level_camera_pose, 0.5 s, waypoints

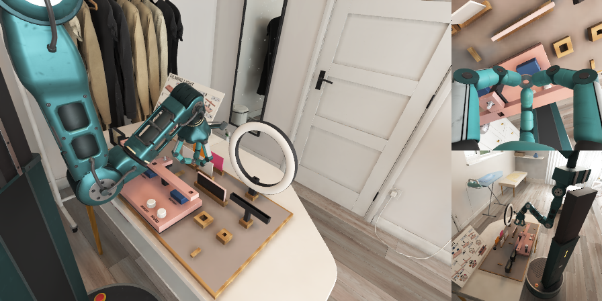R -53 420 621, 4 100 2, -15 3 -99, 18, tips 0 -17 136, 14 8 136, -15 9 136. Base. Camera 595, 6 51 86, 99 -11 0
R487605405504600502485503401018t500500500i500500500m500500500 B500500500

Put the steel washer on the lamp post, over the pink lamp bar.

R463608415500600500508500400003t500502498i495497497m506497496
